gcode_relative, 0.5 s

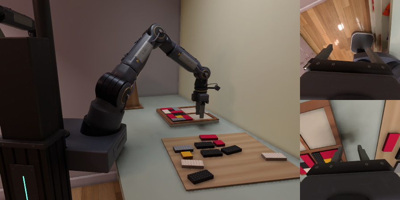R 398 -570 78, 1 0 -100, -96 -27 -1, 48. L 341 286 314, 0 0 -100, 0 -100 0, 110. Base. Camera -722 -454 436, 96 13 -25, 14 -99 -1

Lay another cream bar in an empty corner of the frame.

T1 G91 G1 X-95.6 Y-74.2 Z0.0 A0.2 B0.3 C-3.2 S48.3
T2 G91 G1 X0.0 Y-0.4 Z0.1
